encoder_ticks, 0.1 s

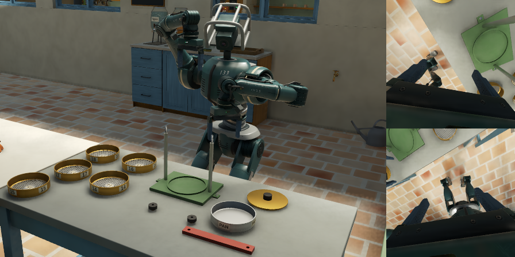R joints 143 4 -99 74 142 -100 71, 349 43 412, 0 0 -100, 0 -100 0, 110. L joints 101 63 -89 100 97 -99 100, 451 333 185, 0 -1 -100, 89 -46 0, 110. Torso joints 384. Base. Camera 1658 1268 727, -70 -64 -32, -68 73 3
3670,2089,919,2892,3662,914,2854,110,3197,2770,1035,3185,3152,917,3180,110,384,0,0,2048

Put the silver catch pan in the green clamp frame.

3670,2087,919,2890,3662,913,2854,110,3196,2771,1035,3184,3152,917,3179,110,384,54,11,2111
